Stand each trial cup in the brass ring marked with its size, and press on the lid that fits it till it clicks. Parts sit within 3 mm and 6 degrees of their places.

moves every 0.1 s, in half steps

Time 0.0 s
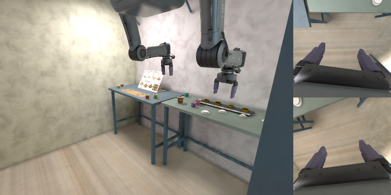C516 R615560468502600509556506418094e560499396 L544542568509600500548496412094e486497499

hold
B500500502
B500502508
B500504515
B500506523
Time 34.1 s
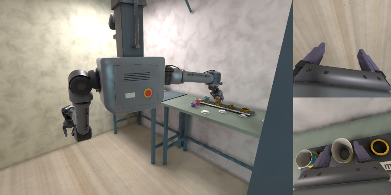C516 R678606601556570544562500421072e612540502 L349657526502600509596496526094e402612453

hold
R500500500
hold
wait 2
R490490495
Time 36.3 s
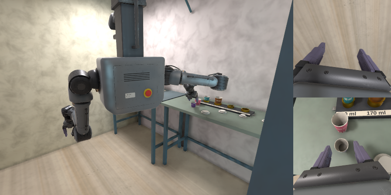C516 R611605587542574553578500438064e613543482 L348657526502600509596496526094e402612453

hold
R500500500
hold
R500502500500500500497
R504512507500500500496
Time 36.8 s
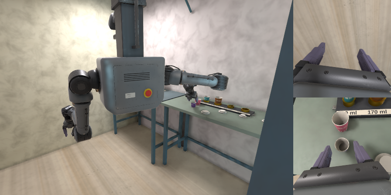C516 R611606587542574553578500438064e613542482 L349657526502600509596496526094e402612453

R509524513
R515532519
R515536519501500501497e498504513
R511528515e498510507
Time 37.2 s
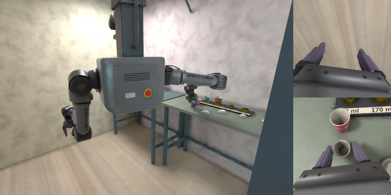C516 R614613591542574553578500438057e613542485 L349657526502600509596496526094e402612453

R505516509500500500497
R504508504
R501502501500500500497
hold
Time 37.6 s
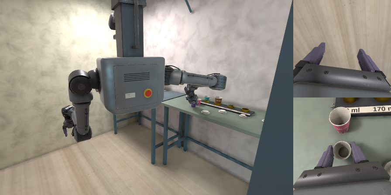C516 R614615592542574553578500438051e613543486 L349657526502600509596496526094e402612453

R499500499500500500497
hold
R500500500500500500497
hold
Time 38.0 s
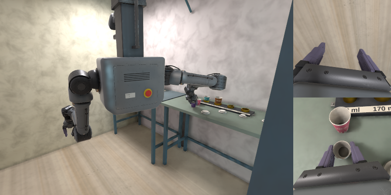C516 R614615592542574553578500438046e613543486 L349657526502600509596496526094e402612453

R500500500500500500497
hold
R500500500
hold
R500500500500500500497
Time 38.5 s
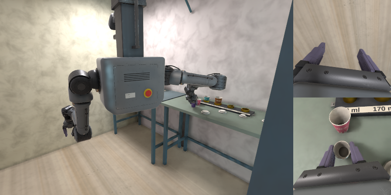C516 R614615592542574553578500438043e613543486 L349657526502600509596496526094e402612453

R500498500500500500496
R504488499500500500508
R513478496500500500508
R537470490500502500500
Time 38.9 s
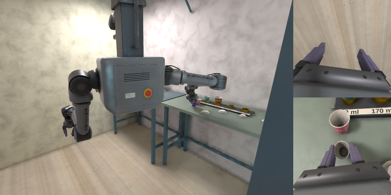C516 R615612592542574553578500438040e613543485 L348657526502600509596496526094e402612453

R564468484500506500500
R586472478500512500500e497504470
R596476477500516500500e498506474
R600480475500516500500e499498479
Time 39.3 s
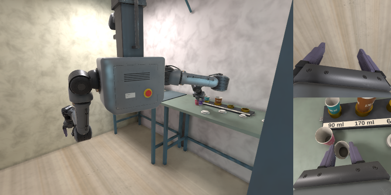C516 R632606587546574549573500432040e613543479 L349657526502600509596495526094e402612453

R603484475501518499500e499496484
R603486473501520499508e497500494
R601488474500520500500e501496499
R601490474500518500500e500496508
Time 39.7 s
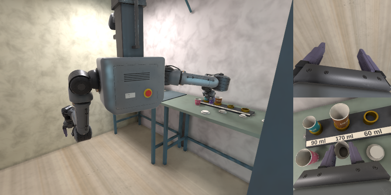C516 R655603581552574543563501422038e613542477 L349657526502600509596496526094e402612453

R601492477500518500500e503496509
R601494477500518500508e502494520
R598496477499516499500e502496523
R588498481500512497500
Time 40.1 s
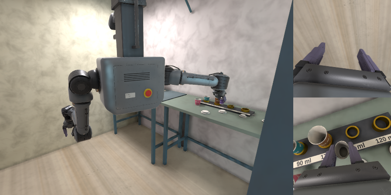C516 R677602576557574535552500415037e613541481 L349657526502600509596496526094e402612453

R573500484501508499500
R551502491500504500508
R531502495
R514502498
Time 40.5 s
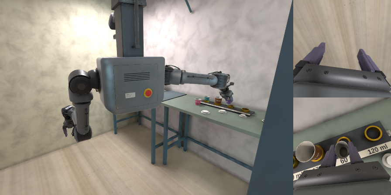C516 R690602574558574533549500413036e613540485 L349657526502600509596495526094e402612453

R503502500500502500500
hold
R500500500500500500508
hold
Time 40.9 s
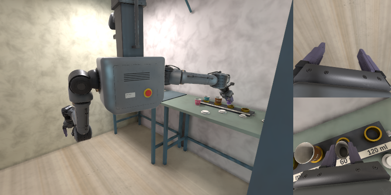C516 R690602574559574533548500413035e613540486 L349657526502600509596496526094e402612453

R506500503
R511500506
R518502511
R524506514
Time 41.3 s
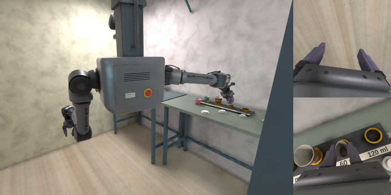C516 R692602575559574533549501413035e613540488 L349657526502600509596496526094e402612453

R523508516
R522510515
R515512508
R507514502
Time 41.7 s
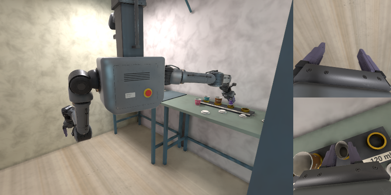C516 R697605578559574533549500413035e613539495 L349657526502600509596496526094e402612453

R503520500
R499524501e498514504
R499526501
R500522500500500500530
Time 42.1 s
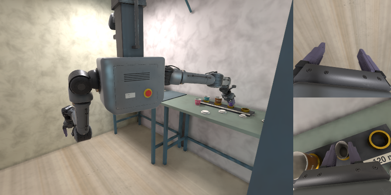C516 R697610578559574533549500413035e613542496 L349657526502600509596496526094e402612453

R500512500
hold
hold
hold
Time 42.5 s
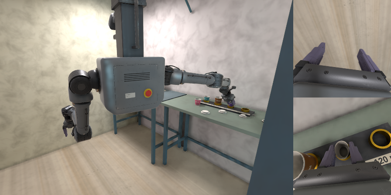C516 R697611578559574533549500413047e612542497 L349657526502600509596496526094e402612453

hold
hold
hold
hold
hold
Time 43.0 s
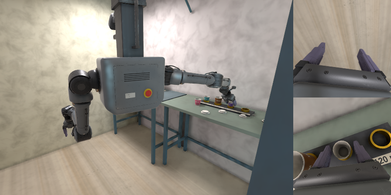C516 R697611578559574533549500413065e612542497 L349657526502600509596496526094e402612453

R492490497
R480478494
R461462493500496500500
R441448495501492499511
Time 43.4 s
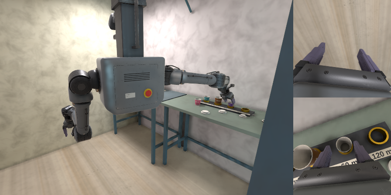C516 R691605577558574534550501414065e613541491 L349657526502600509596496526094e402612453

R421448503501488499500e502494438
R407456515501486499500e499502452
R401470526501484499500e498504466
R398480534501482499500e498502483
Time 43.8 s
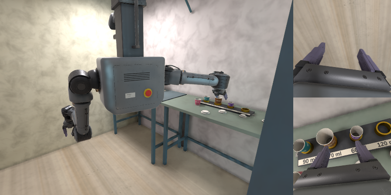C516 R671596580555572541559501420076e613540480 L349657526502600509596496526094e402612453

R398490540501482499500e500502492
R398496543501482499500e498504507
R401502543500482500500e501502513
R402506547501482499500e499502523
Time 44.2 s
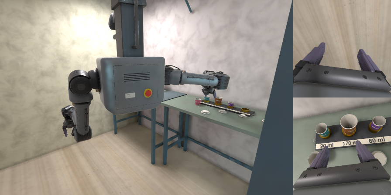C516 R649595590550571549570500428076e613540480 L349657526502600509596496526094e402612453

R405514550501484499500e502502528
R409518552501486499500e500498541
R420522549500488500500e501500543
R436522543500490500500
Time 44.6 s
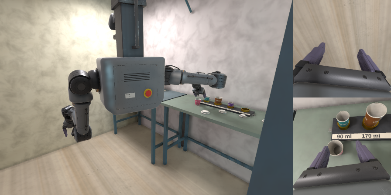C516 R630600601546570554576500436076e613541488 L348657526502600509596496526094e402612453

R461520531
R481518518
R496510507
hold
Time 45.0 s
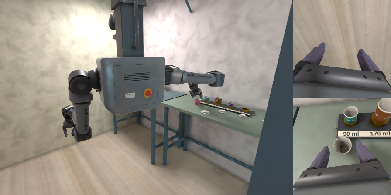C516 R626603604545570555577500437076e613540493 L349657526502600509596496526094e402612453

hold
hold
R504512507500500500497
R511524515500500500496
R515532519
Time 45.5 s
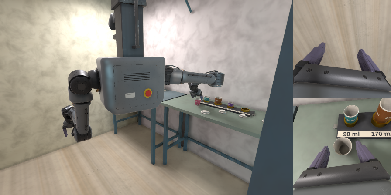C516 R627605606545571555577500437076e613539495 L349657526502600509596496526094e402612453

R515536519
R512528513e498502515
R507518507500498500497e497506508
hold
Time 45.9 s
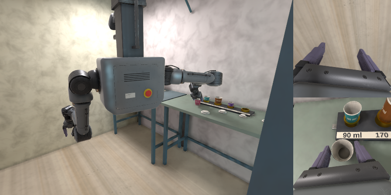C516 R630611609545571555578500437069e612540498 L349657526502600509596496526094e402612453

R501502501500500500497
hold
R500500500500500500497
hold
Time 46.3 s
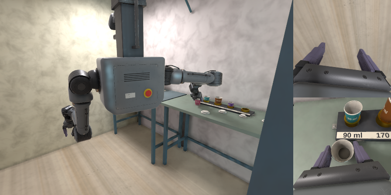C516 R630612609545571555578500437063e612540499 L349657526502600509596496526094e402612453

R501500499500500500497
hold
R500500500500500500497
hold
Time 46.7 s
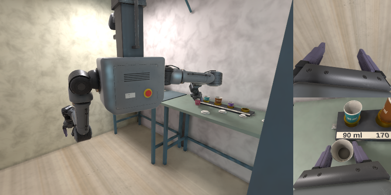C516 R630612609545571555578500437058e612539499 L349657526502600509596496526094e402612453

hold
R500500500500500500497
hold
hold
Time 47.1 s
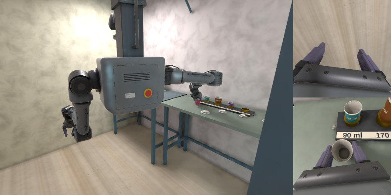C516 R630611609545571555578500437055e612539499 L349657526502600509596496526094e402612453

R500500500500500500497
hold
hold
R500500500500500500497
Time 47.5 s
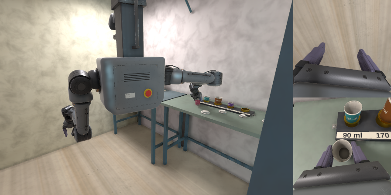C516 R630611609545571555578500437052e612539499 L349657526502600509596496526094e402612453

hold
R501494499
R504482496500500500497
R520472484500504500500
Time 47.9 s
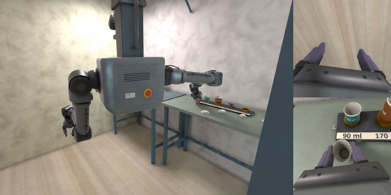C516 R631610609545571555578500437049e613539498 L349657526502600509596496526094e402612453

R545464463500508500500
R567466446500510500497e505508444
R580474436500514500500e504508442
R585480432500518500500e502506446
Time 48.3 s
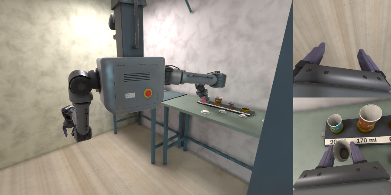C516 R644603598549570552572500431046e613540487 L349657526502600509596495526094e402612453

R586484431500518500500e499502452
R587486432500520500497e500498456
R589488431500522500496e498498466
R587490430500522500508e497496473
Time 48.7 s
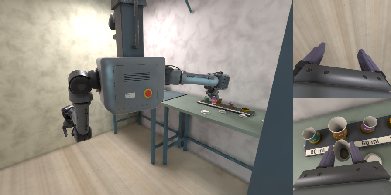C516 R663600583556571544561501421044e613540478 L349657526502600509596495526094e402612453

R586492431499522499500e498500474
R586494431499522499508
R587494432500522500500
R587496432501520499500e497498491
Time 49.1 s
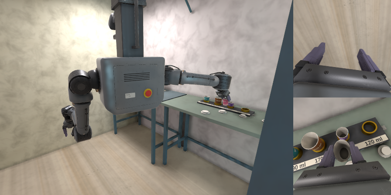C516 R682598567562571533547500412044e613539474 L348657526502600509596496526094e402612453

R589498434501518499500e499500493
R583500437500516500500e500498500
R574500448500512500500e501498507
R558502463500508500500
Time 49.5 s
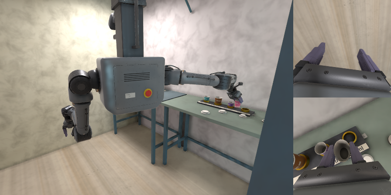C516 R700598554566571526537501407043e613539473 L349657526502600509596496526094e402612453

R538504476499504499500
R519504488
R507502496
hold
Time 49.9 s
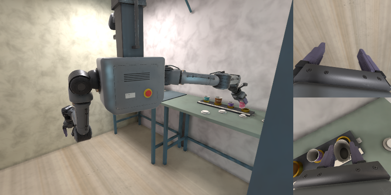C516 R706599550567570525535500406043e613539475 L349657526502600509596496526094e402612453

hold
R508502503
R517502506
R528504512
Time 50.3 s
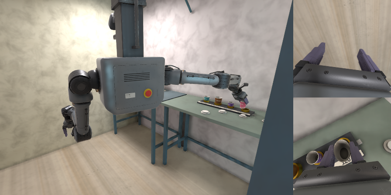C516 R708599551566571525535500406043e613539477 L349657526502600509596496526094e402612453

R536506515
R539508516
R534510513
R521512508
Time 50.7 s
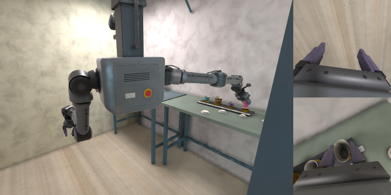C516 R716601554566571525535500406043e613539488 L349657526502600509596496526094e402612453

R511516503
R506520500
R501524501
R499524499
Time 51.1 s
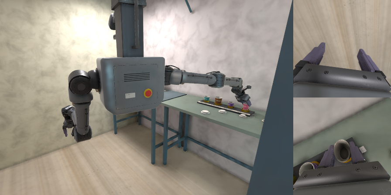C516 R717606555567570525535500406043e613541492 L349657526502600509596496526094e402612453

R499522499501500501534
R500514500
hold
R499502501500500500500
